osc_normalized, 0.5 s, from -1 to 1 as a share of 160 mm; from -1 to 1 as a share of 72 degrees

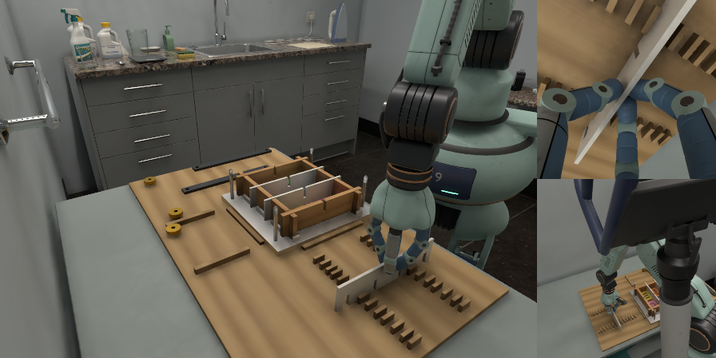R 441 58 59, 0 1 -100, 25 97 1, 6, tips 0 -13 147, 9 6 147, -8 5 147. Base. Camera 900 217 446, -64 -61 -46, -69 73 -1

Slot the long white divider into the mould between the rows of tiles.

[0.000, 0.000, 0.058, 0.000, 0.000, 0.000, 1.00, 0.000, 0.044, -0.026, -0.056, -0.037, -0.042, 0.061, -0.040, -0.043, 0.000, 0.000, 0.000]
